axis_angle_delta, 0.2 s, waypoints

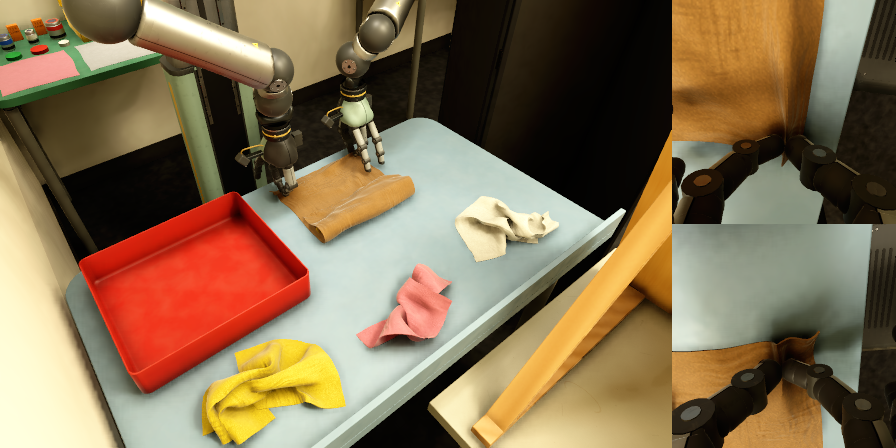R 371 -61 26, -2 0 -100, -100 0 2, 0, tips 0 -10 145, 23 78 145, 0 5 147, -23 79 145. L 352 161 26, 2 0 -100, -100 -4 -2, 0, tips 0 10 145, 23 -80 145, 0 -7 147, -23 -78 145. Base. Camera 1103 -440 714, -58 41 -70, 60 80 -2

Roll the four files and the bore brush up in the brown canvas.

right position: -1.0 0.0 -0.1; rotation: -0.75 0.48 0.47 0.1; thumb: 0.0 1.7 -0.8; index: 0.0 0.0 0.0; middle: 0.0 -2.4 -1.3; ring: 0.0 -0.1 0.0
left position: -0.8 0.0 0.0; rotation: -0.09 0.70 -0.71 0.1; thumb: 0.0 -1.6 -0.8; index: 0.0 0.0 0.0; middle: 0.0 2.5 -1.3; ring: 0.0 -0.1 0.0
base: 0.0 0.0 0.0
